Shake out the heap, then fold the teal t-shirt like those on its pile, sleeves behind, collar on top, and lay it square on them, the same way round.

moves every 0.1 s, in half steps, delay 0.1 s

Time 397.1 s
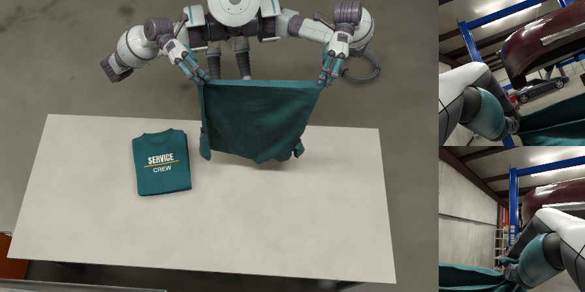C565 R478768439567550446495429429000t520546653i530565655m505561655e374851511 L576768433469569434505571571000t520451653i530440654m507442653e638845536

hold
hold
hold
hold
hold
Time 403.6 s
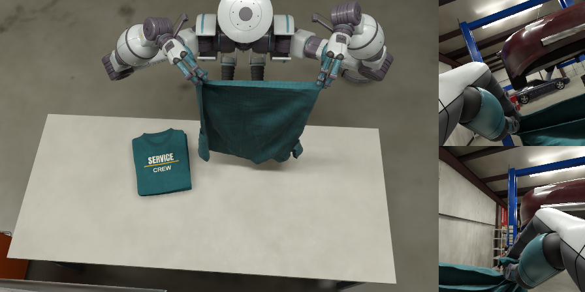C565 R477768439567550445495429430000t520546653i530565655m505561655e375851514 L575768432469568433505571570000t520451653i530440654m507442653e657845505

R504500509 L506500518 B506505492
R503500505502498500500 L506500516500496498500 B505504494
R502498507500498500500 L505498514 B504503496
L502498511 B503502497
L501500504
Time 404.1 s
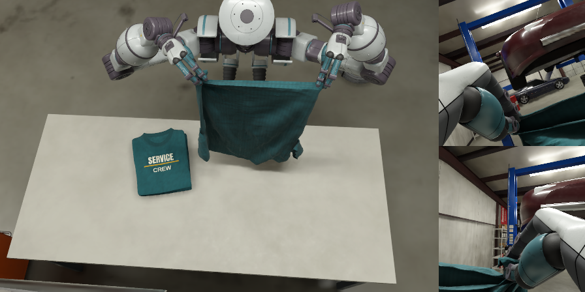C565 R477768439567550445495429429000t520546653i530565655m505561655e375851514 L575768432469568434505571570000t520451653i530440654m507442653e658845500

R500500500
R500500502
hold
hold
hold
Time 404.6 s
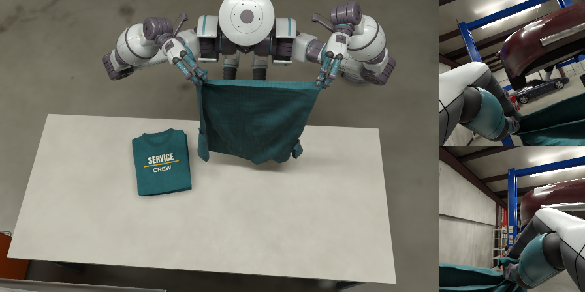C565 R476768440567550445494429430000t520546653i530565655m505561655e375851514 L575768433469568434505571570000t520451653i530440654m507442653e658845500

hold
hold
hold
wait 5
R505470462500498500500 L500470465
R509438422 L501436430500498500500e436468449
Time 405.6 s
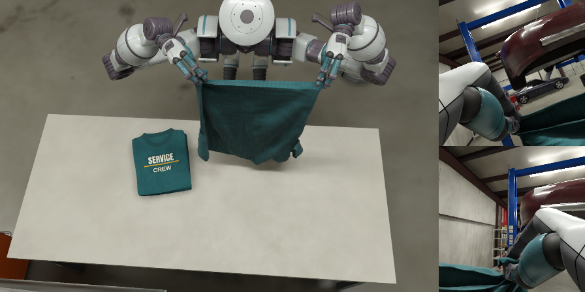C565 R476768439567550445494429430000t520546653i530565655m505561655e375851514 L575768432469568434505571570000t520451653i530440654m507442653e658845499

R509402397 L498398407e405440442
R500378397 L498378401e395416458
R495406427500500500500 L495406427
R496516483 L498518483
R497628522e422594524 L503628521e583604506
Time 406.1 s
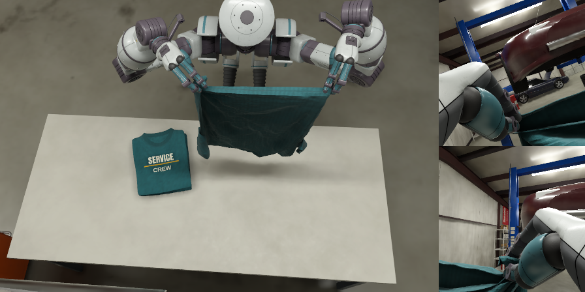C565 R478746418568551447497430428000t520546653i530565655m505561655e394836501 L574746412469570435506569572000t519451653i530440654m507442653e638830489

R499626514 L505626514
R500512475 L500514473
R497406444 L497406446
R495362435e599400465 L493360435
R496396448e582420477 L494392447
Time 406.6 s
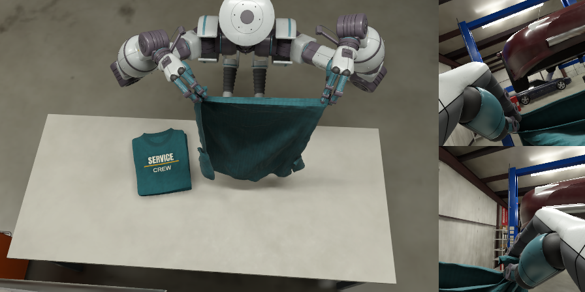C565 R477755415568550446496430429000t520546653i530565655m505561655e390843501 L574755409470568434505571571000t519451653i530440654m507442653e642838488

R497498487e502498500 L497498485
R498602518e428578515 L503604519e576584502
R498658533e398614531 L508660533e611624511
R503602513 L503606513
R499492477 L500492475
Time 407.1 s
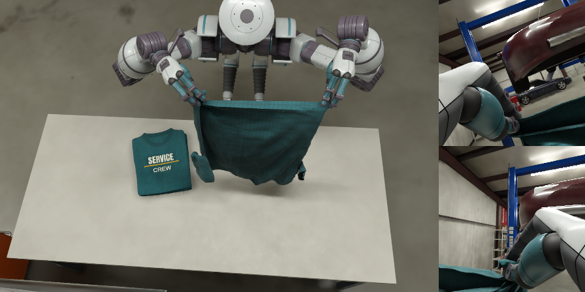C565 R477759412567550445495429429000t520546653i530565655m505561655e388845501 L573759406470568433504571570000t519451653i530440654m507442653e644841487

R496398448 L496398448
R494372433e601402465 L495368435502500500500e396390489
R496424448 L496424448
R499532487 L499532485
R498626516e416596516 L504626515
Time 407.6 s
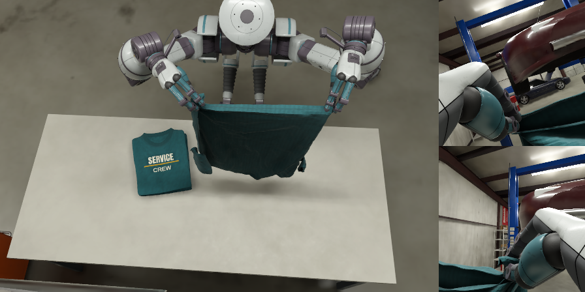C565 R476744401568550447497430429000t520546653i530565655m505561655e402834495 L572744395469569435505570571000t519451653i530440654m507442653e630828485

R497632512e417596521 L505632514
R499566485e470544505 L499566487
R499506471 L499508471
R499490471 L499490471
R497496481 L499496479
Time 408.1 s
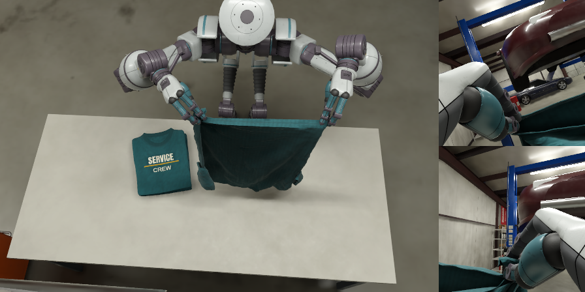C565 R476764400568550446495429429000t520546653i530565655m505561655e392848496 L573763394470568433504571570000t519451653i530440654m507442653e641844484

R497502489
hold
hold
L501500502
hold
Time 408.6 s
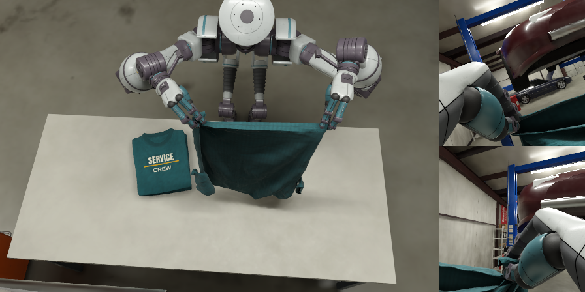C565 R476763397568550446496430429000t520546653i530565655m505561655e394847495 L572763391470568434504571571000t519451653i530440654m507442653e639843483

hold
hold
hold
hold
hold
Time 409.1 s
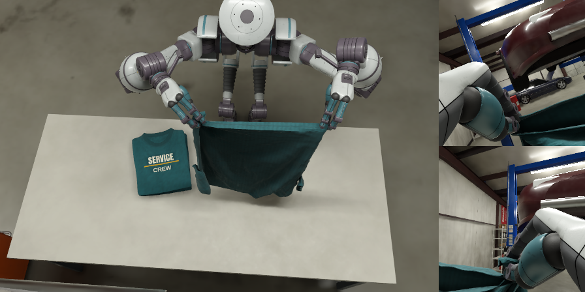C565 R476763397568550446496430429000t520546653i530565655m505561655e394847495 L573763391470568433504571571000t519451653i530440654m507442653e639843483

hold
hold
hold
hold
hold
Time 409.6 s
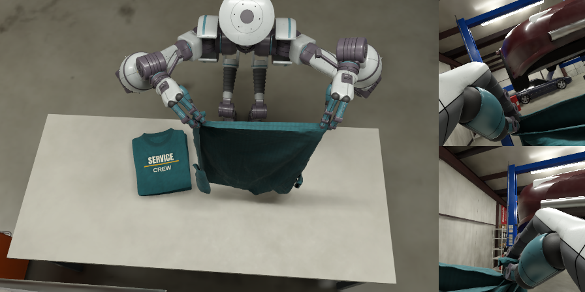C565 R476763397568550446496429429000t520546653i530565655m505561655e393847495 L573763391470568433504571571000t519451653i530440654m507442653e639843483

hold
hold
hold
hold
hold
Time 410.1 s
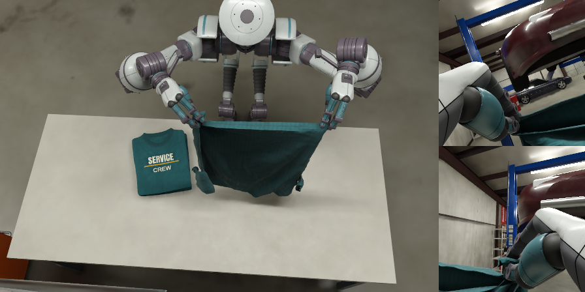C565 R476763397568550446496429429000t520546653i530565655m505561655e393847495 L573763391470568433504571571000t519451653i530440654m507442653e639843483

hold
hold
hold
hold
hold
hold
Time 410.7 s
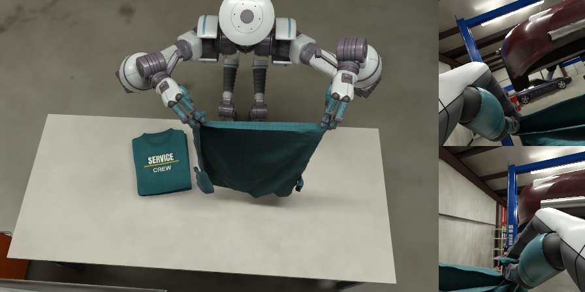C565 R476763397568550446496429429000t520546653i530565655m505561655e393847495 L573763391470568433504571571000t519451653i530440654m507442653e639843483

hold
hold
hold
hold
hold
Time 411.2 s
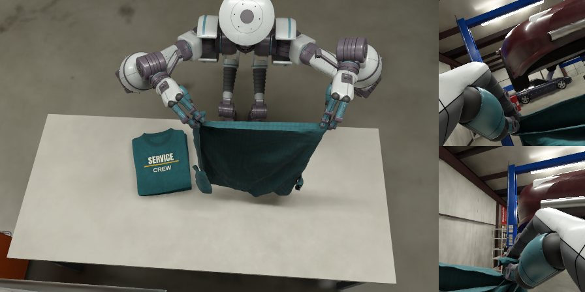C565 R476763397568550446496429429000t520546653i530565655m505561655e393847495 L573763391470568433504571571000t519451653i530440654m507442653e639843483

hold
R500500492498500501500 L500500492
R496504448494500501500 L498504448494500501500
R493512395487500501500e542512461 L495512396488500499500e472516472
R491528343485500501500e565516444 L491528343484500500500e454520460
R491540319484500500500e586518435 L491538319483500502500e442522453
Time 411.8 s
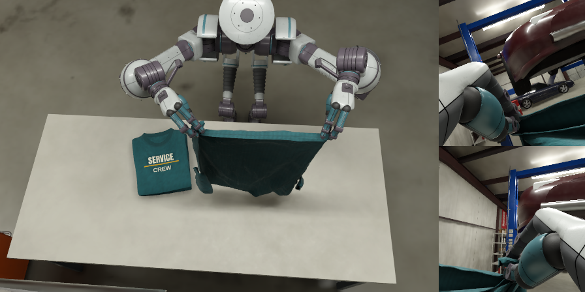C565 R475764384567547443497425434000t520546653i530565655m505561655e398848491 L572764378470565430504574567000t519451653i530441654m507442653e636844480

R491548319484502500500e599518432 L489546318481500502500e430526448
R491548333482502500500e610512436 L491546333481500502500e431524454
R491550360482502500500 L493548362479498501500
R495550387481504502500 L494548389479498501500
R496552423483504502500 L498550425479498501500
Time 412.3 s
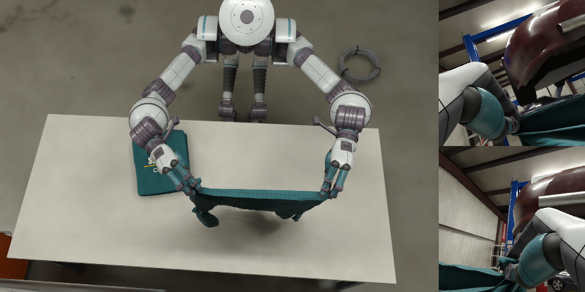C565 R472775343568539438498417445000t520546653i530565655m505561655e423851475 L569775337469554422504583556000t519451653i530441654m507442653e619849469

R496546456484504500500 L497546460481498502500
R495546495492502500500 L500544498490498500500
R498544526502502499500 L500546527502500500500
R497556555509502498500 L502558552510504502500e566550518
R501574570511500498500e383574539 L506574569512506503500
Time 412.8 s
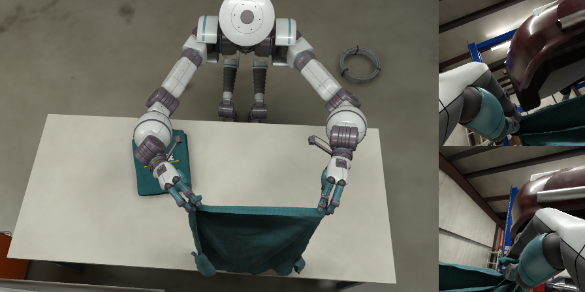C565 R472787337566536434497414450000t520546653i530565655m505561655e426862471 L569788332469548418503587550000t519451653i530441654m507442653e621861466

R504594583510498500500e376576552 L509594582512508503500
R506610592512496501500 L507612590514508503500
R506620600518494500500 L509620599519510505500
R504622608525490498500e400568572 L507622607526514504500e595564566
R504622616527486498500e407560576 L509622615528514503500e594550577
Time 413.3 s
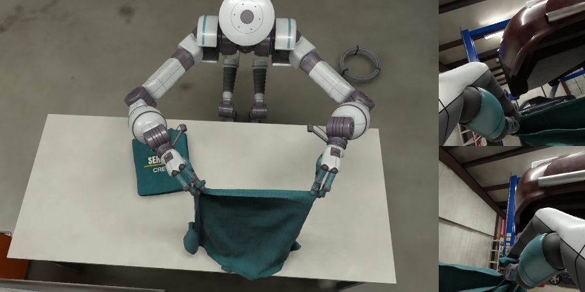C565 R473811357567541438497419442000t520546653i530565655m505561655e396881484 L570811352463555425503581558000t519451653i530441654m507442653e643881475

R505624621527486500500e412554581 L510622620528514503500e591546584
R505626621528486503500e420548583 L509626622530514503500e585542589
R506626619530486503500e427542587 L510628620532514504500e581536592
R506626619531486501500e433536589 L508628617532514504500e577528599
R505626621528486503500e436530593 L508626617530514503500
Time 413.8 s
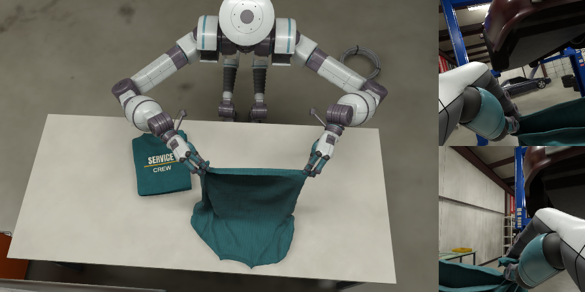C565 R476846391572554457503435424000t520546653i530565655m505561655e374895505 L572846385453569445508565576000t519451653i530440654m507442653e666894497

R505626621528486503500e442524593 L508626619530514503500
R506626619530486505500e449520590 L507626621531512501500
R506626619530486505500e452514593 L508624619533512502500
R506624619530486505500e456508594 L508624617532512504500
R506622619528486505500e463502592 L510622620532512504500
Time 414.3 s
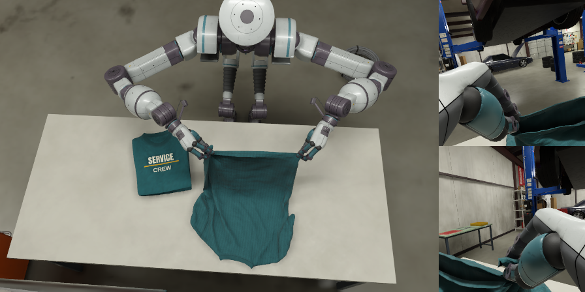C565 R477879422575563478513454412000t520546653i530564655m505561655e360902529 L574878416447578468514546588000t519451653i530440654m507442654e684896525

R506622617527486507500e468498587 L510622620530512503500
R505620614529486507500e471494584 L509618615530510503500
R506616611529486507500e478492573 L508616611530510503500
R505612604529486507500e482492566 L507612605531510501500
R506610600527488509500 L507608598531508501500
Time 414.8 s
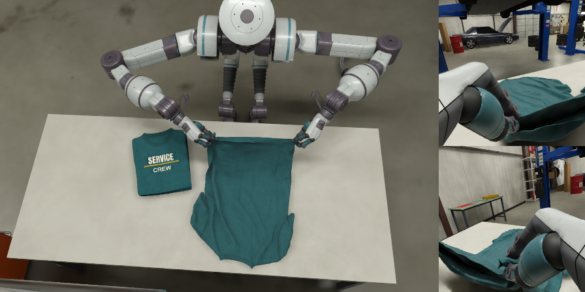C565 R479906449573568499523474406000t520546653i530564655m505561655e352901552 L576906443443582489520527594000t519450653i530440654m507442654e692886556

R506604594526488511500 L506602592530508503500
R507598588526488511500 L507598588530508503500
R505590580527486509500 L507590582526508502500
R505582571527488509500 L507582574519506505500
R503574563520490509500 L507572565513506507500
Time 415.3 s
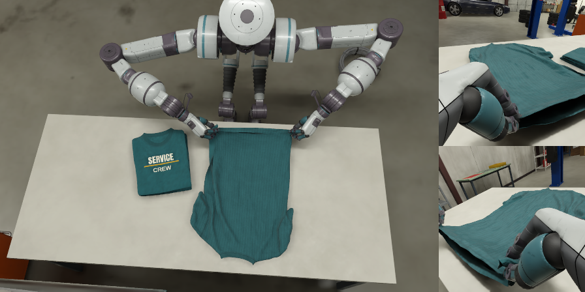C565 R481934476567570524534499406000t520546653i530564655m505561655e350900563 L578934470441580514526503596000t519450653i530440654m507441654e693875572

R503564554513492507500 L507564557506504508500
R503554546509494504500 L505554548503504505500e498488524
R503546540509494504500 L503544540e498494518
R501536529509494504500 L501534529
R501528521507494504500 L501528521500502498500
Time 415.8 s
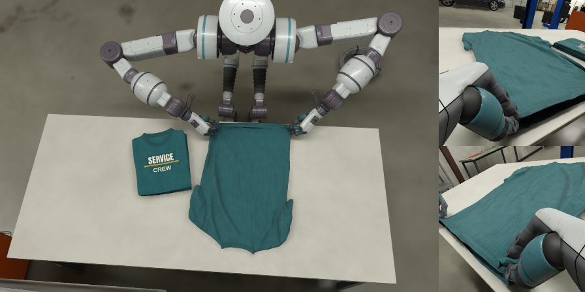C565 R482947488563570534539510408000t520546653i530564655m505561655e349901567 L579947482438576518529501596000t519450653i530441654m506441654e692870579

R500516510 L501516513
R499508504501498502500 L501506504500502500500
hold
R500502500
hold
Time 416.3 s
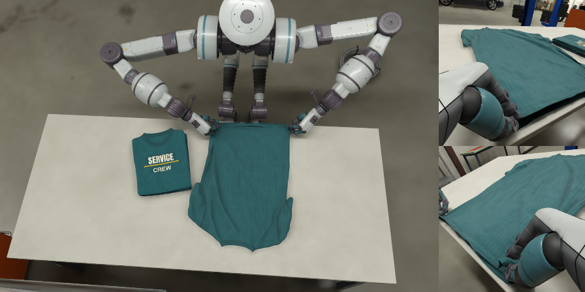C565 R482951491560570538541514410000t520546653i530564655m505561655e350902567 L579951485439577519530500595000t519450653i530441654m506441654e692870580

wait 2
R500498500t504526489i499484492m502495496 L500498500t505476490i498512495m500504497
R500492500t502504497i500504499m501513500 L500496500t504498497i500493500m499487501
Rt501481500i500525500m500533503 Lt503522501i500470502m499471501
Rt501472501i501529500m500526500 Lt503530501i500468500m500471501
Rt500472501i500525499m501516498 Lt501530501i500472499m501481499
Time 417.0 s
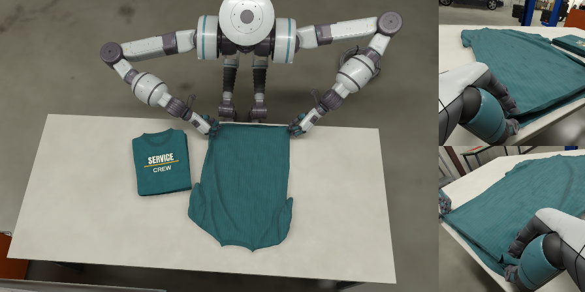C565 R482950491560570538541514410021t521539653i530578655m505582657e349902566 L579950485439577519530500595017t521460653i530423656m505422655e692869580

Rt500486500i500512499m501512497 Lt500515500m500487500
Rt500496500i500504500m500509499 Lt500505500i500496500m500492500
Rm500505500
Rm500500501 Lt500499500
hold
hold
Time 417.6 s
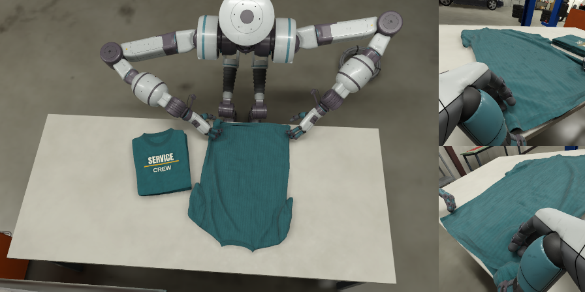C565 R482950491560570538541514410057t521519653i530597655m506597654e349902566 L579950485439577519530500595057t521481653i530404655m506404654e692869580

R493482496 L511480498
R483462492 L523458497
R471438485 L534434494
R464426477 L538422487500502500500
R463430464495492503500e500480492 L528428470497512497500
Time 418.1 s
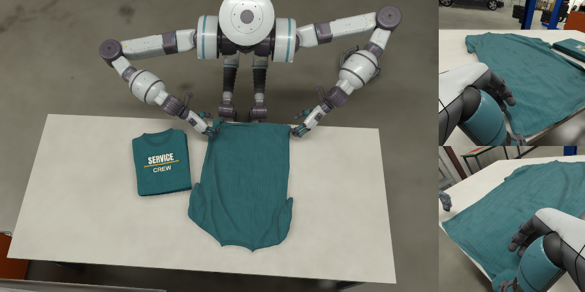C565 R478941489560570538541514410057t521519653i530597655m506597654e349899568 L584941484439577519530501595056t521480653i530404655m506403654e691867586

R466440453488484505500e502494474 L511442453491522494500
R468448437485480509500 L498456434488528491500
R471454427485478511500 L493460420486530490500
R474456422483478510500 L491464409486530490500
R477460418484478508500 L489466403486528490500
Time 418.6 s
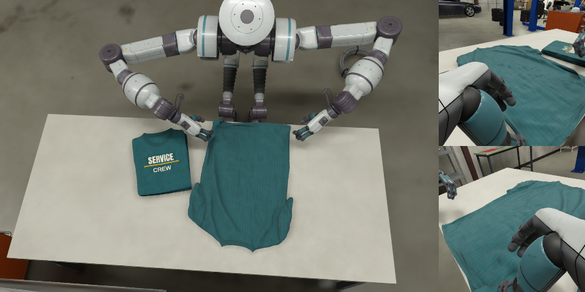C565 R469928476551577538552508415056t521519653i530597655m506597654e350899560 L586928472447582523547506588056t521480653i530404655m506403654e693876576

R480464415484480508500 L487470400486528490500
R482470413485482509500 L486474398486526490500
R484474414485482509500e531512417 L486480398488526491500e476558373
R486476414485482509500 L486482398488524491500
R487480417485482509500 L483484399486524490500
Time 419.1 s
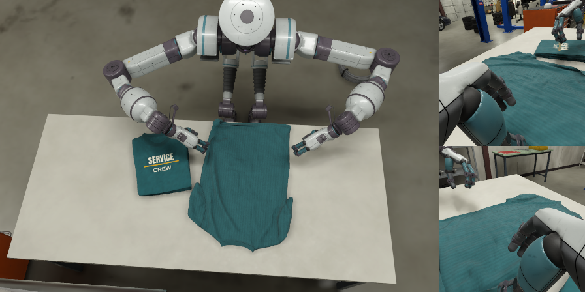C565 R463919455538586535566501425056t521519653i530596655m506597654e356904539 L583921447460588524568510573056t521480653i530404655m506403654e690893543

R487484417485482509500 L483488399485526492500
R488488415483482510500 L483490399486526490500
R488492415483480510500e540498429 L484494397486528490500e437520386
R487498417483480510500e539494433 L482498399486528490500e432514391
R487502417483480510500 L482502399486526490500e429508396
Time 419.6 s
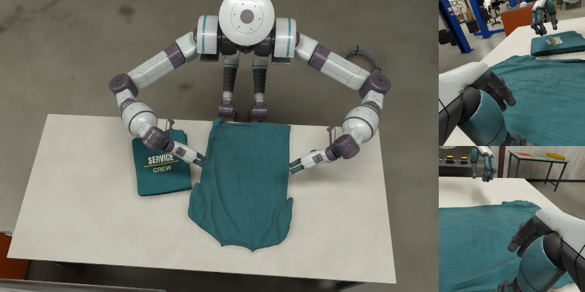C565 R459915430525593528579497439056t521519653i530596655m506597654e366906519 L579918418474594522585512551056t521480653i530404655m506403654e676902512

R489510417484482508500 L481508401486524490500e425506401
R489514417484482508500 L480512398486526490500e421502409
R491520420483482510500 L479518400486526490500e419496412
R491524420483482510500 L479522402486524490500
R492530422485482509500 L480528405486524490500
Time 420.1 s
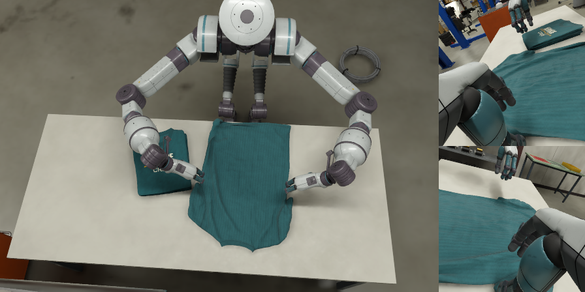C565 R456918411515597519588496452056t521519653i530597655m506597654e377906504 L574920395484597516595511530056t521480653i530404655m506403654e656904487

R492536424485484509500 L478532404486524490500
R493542426485484509500 L478536404486524488500
R493546426483484510500e545498458 L478540406486524488500e395476433
R497548427484482508500e547498460 L477542410486524490500e388470438
R498548432485484509500 L478544412486522490500
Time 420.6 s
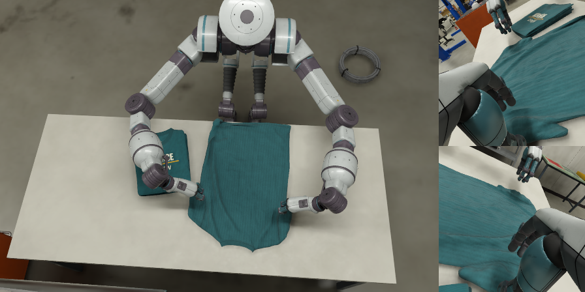C565 R453929389505600507595498468056t521519653i530596655m506597654e390906491 L568930368495600507600505506056t521480653i530404655m506403654e630901468

R501542447488488507500 L482538430488518491500
R499532463490492506500 L488528450491512494500
R498516481 L498514475
R501502494498498501500 L502504492
hold
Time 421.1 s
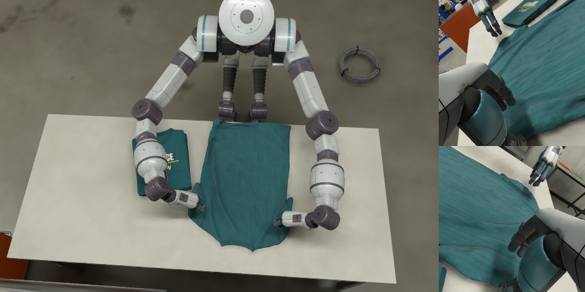C565 R453937378500600501597500476056t521519653i530596655m506597654e399907484 L565936355499600501600501494056t521480653i530404655m506403654e605894457

hold
R500502500
hold
R498502500 L498500500
R498502500
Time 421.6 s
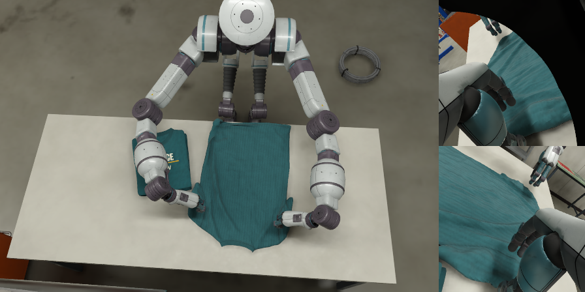C565 R453937378500600500597500477056t521519653i530597655m506597654e399907484 L565937355500600500600500494056t521480653i530404655m506403654e606894457

hold
L500502498
hold
hold
R500510500 L500510500500496500500
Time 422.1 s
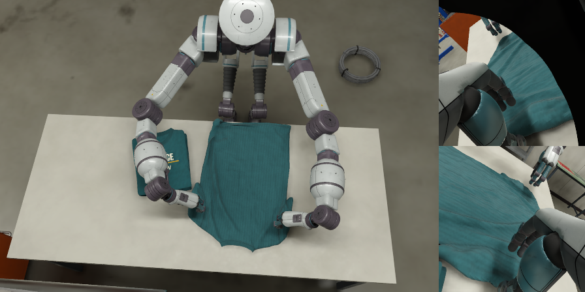C565 R453937378500600500597500477056t521519653i530597655m506597654e399907484 L565937354500600500600500494056t521480653i530404655m506403654e605894457

R502522500 L502522500500492500500
R504536501 L504536501500486500500
R504544499 L504542499498482500500
R504548499 L506548501500480500500
R504546499 L504546501500482500500
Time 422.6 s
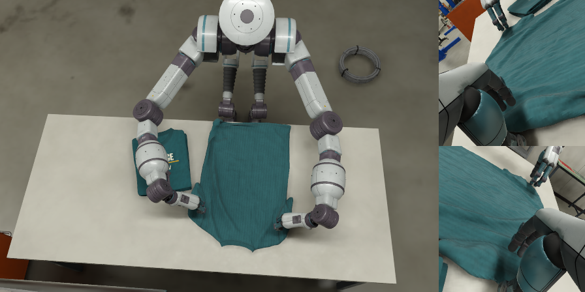C565 R453945378500600500597500477056t521519653i530596655m506597654e399910484 L566944354500600500600500505056t521480653i530404655m506403654e611900459

R502536500e497512505 L504538501500486502500e530522513
R502528500 L502526500498490501500
R500512500 L502512500
L500504500500498500500
hold
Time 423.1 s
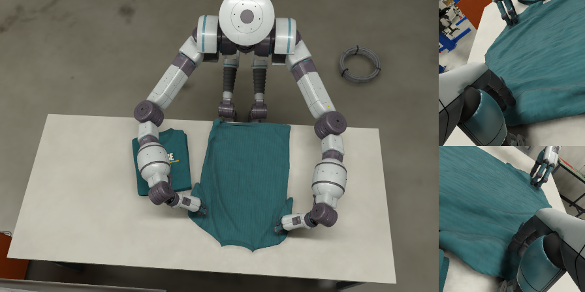C565 R454951378500600500597500477056t521519653i530597655m506597654e399914485 L566951355500600500599500514056t521480653i530404655m506403654e617905462

hold
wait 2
R502498500
L502498500
R502498500
hold
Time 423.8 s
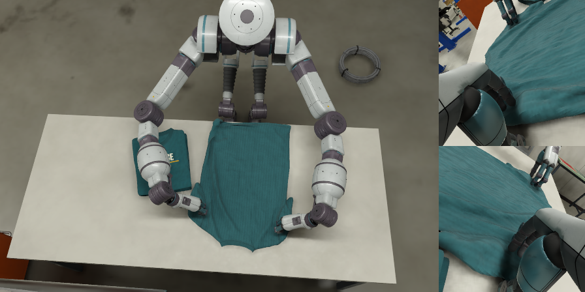C565 R454951378500600500597500477056t521519653i530597655m506597654e399914485 L566951354500600500599500515056t521480653i530404655m506403654e617905462

hold
hold
L500502500
R500502500
R500504500 L500504500
R500506500 L500504500
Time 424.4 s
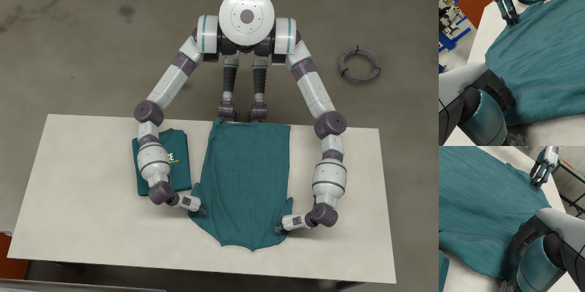C565 R454951378500600500597500477056t521519653i530597655m506597654e399914485 L567951354500600500599500515056t521480653i530404655m506403654e617905462

R500506500 L500506500
L500504500
R500504500 L500504500
R500504500 L498504500
R500506500 L500506500
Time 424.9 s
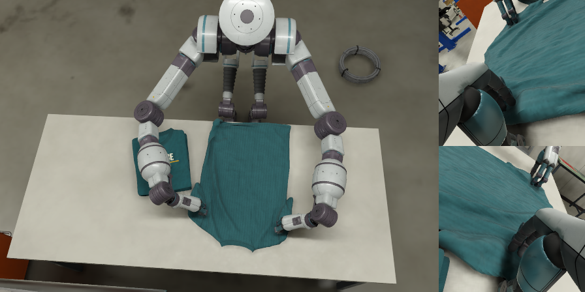C565 R454953378500600500597500477056t521519653i530596655m506597654e399914485 L567952355500600500599500515056t521480653i530404655m506403654e617906462

R500504500
R500504500 L500504500
hold
Li500499499
hold
Ri500499500m499500500
Rt500504500i500496500m500497500 Lt500497500i500504500m500503500
Rt500505500i500495500m500495500 Lt500495500m500505500
